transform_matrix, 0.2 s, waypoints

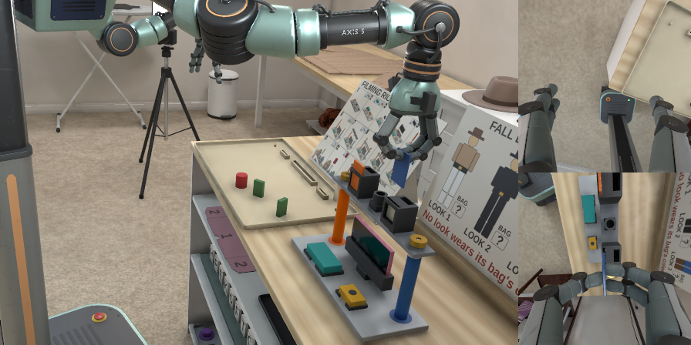R 389 -744 303, 0 1 -100, 95 -32 0, 0, tips 0 -9 129, 12 7 130, -12 7 130. L 566 181 218, 0 0 -100, 0 -100 0, 126, tips 0 75 145, 12 -74 147, -12 -74 147. Base. Camera -345 -1259 643, 57 71 -41, 80 -60 8
right matrix: 0.323 0.946 -0.003 0.389 0.946 -0.323 0.005 -0.744 0.004 -0.004 -1.000 0.303; gripper: 0.000; thumb: 0.000 -0.009 0.129; index: 0.012 0.007 0.130; middle: -0.012 0.007 0.130
left matrix: 1.000 0.001 0.005 0.566 0.001 -1.000 -0.001 0.181 0.005 0.001 -1.000 0.218; gripper: 0.126; thumb: 0.000 0.075 0.145; index: 0.012 -0.074 0.147; middle: -0.012 -0.074 0.147
base: 0.000 0.000 0.000

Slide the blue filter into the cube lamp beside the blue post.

right matrix: 0.323 0.946 -0.003 0.392 0.946 -0.323 0.005 -0.743 0.004 -0.004 -1.000 0.286; thumb: 0.000 0.000 0.124; index: 0.012 -0.001 0.125; middle: -0.012 -0.002 0.124
left matrix: 1.000 0.001 0.004 0.566 0.001 -1.000 -0.001 0.182 0.004 0.001 -1.000 0.218
